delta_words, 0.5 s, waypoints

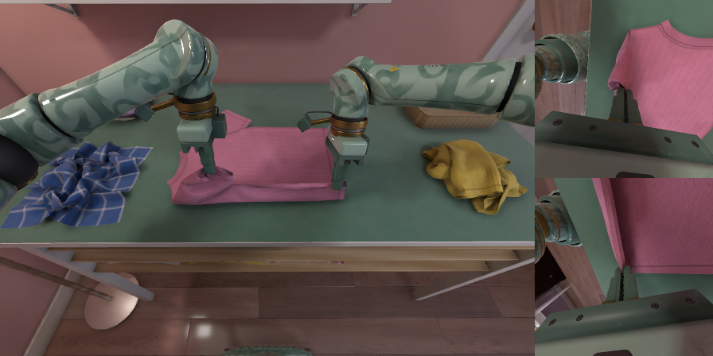R 158 403 303, 0 93 -36, 0 36 93, 3. L -122 352 308, 0 98 -18, -1 18 98, 3. Base. Head 0 52. Camera 456, 0 78 62, 100 0 0

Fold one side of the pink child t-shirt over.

R left 1 down 5 away 19 tipnear 7 close 3 L down 14 away 55 tipnear 3 open 3 B500500500
